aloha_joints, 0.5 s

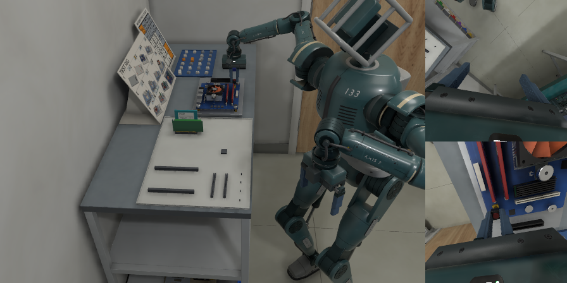R joints 79 129 -98 93 -83 73 -93, 92 -674 927, 0 0 -100, 82 -57 0, 17. L joints 106 58 -84 108 105 -105 53, 413 262 1114, 0 0 -100, 0 100 0, 110. Torso joints 412. Base. Camera 1015 811 1916, -37 -70 -62, -87 50 -4
[1.849, 1.010, -1.471, 1.893, 1.825, -1.838, 0.925, 1.00, 1.372, 2.244, -1.702, 1.617, -1.455, 1.282, -1.615, 0.15, 0.412, 0.000, 0.000, 0.000]

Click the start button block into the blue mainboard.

[1.850, 1.009, -1.470, 1.892, 1.825, -1.839, 0.925, 1.00, 1.363, 2.240, -1.708, 1.617, -1.452, 1.269, -1.612, 0.00, 0.411, 0.000, 0.000, 0.000]
